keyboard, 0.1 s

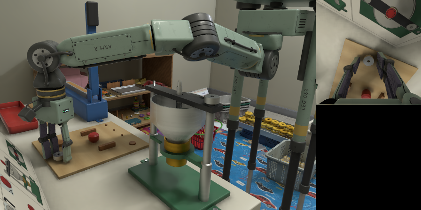R -251 327 590, 0 100 0, -88 0 47, 46. Camera 1158, 0 31 95, 100 -1 0

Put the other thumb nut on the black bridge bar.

> x34
